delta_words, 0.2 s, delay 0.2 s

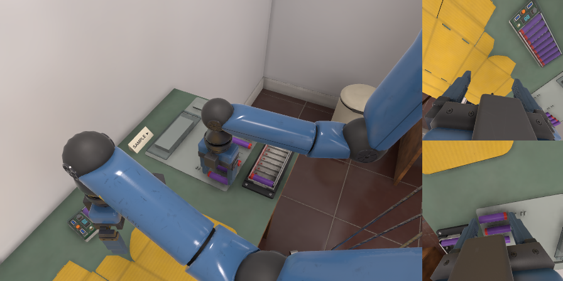R 1 682 497, 0 100 0, -87 0 50, 70. L -195 569 289, 0 100 0, 2 0 100, 94. Camera 717, -2 74 67, 100 3 0

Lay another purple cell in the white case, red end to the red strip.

R down 5 tipaway 0 L right 0
